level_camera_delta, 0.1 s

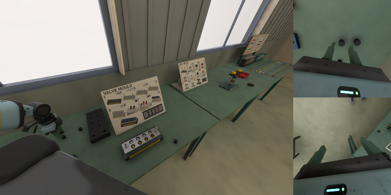R 467 197 49, 0 100 0, -94 0 34, 110. L -537 552 341, 0 100 -1, -50 0 87, 42. Base. Head 20 38. Camera 599, 0 61 79, 100 0 0

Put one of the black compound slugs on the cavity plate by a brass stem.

R500500500 L500502499500500500500
